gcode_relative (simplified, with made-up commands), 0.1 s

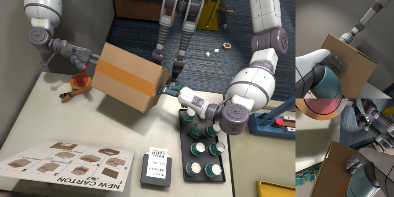R 681 -240 217, 34 93 15, -70 36 -62, 107, tips 22 -7 153, 29 123 154, 6 118 155. L 684 125 162, -24 -51 -83, 3 85 -53, 110, tips 21 7 153, 29 -123 155, 6 -124 155. Base. Camera 1032 104 784, -44 -12 -89, -33 95 3

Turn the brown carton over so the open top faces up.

T1 G91 G1 X1.2 Y-1.6 Z1.4 A1.2 B4.3 C0.0 S109.2
T1 M100 (middle) 0.0 2.1 -0.1
T2 G91 G1 X-9.4 Y-1.2 Z4.4 A-0.8 B4.8 C1.9 S118.0
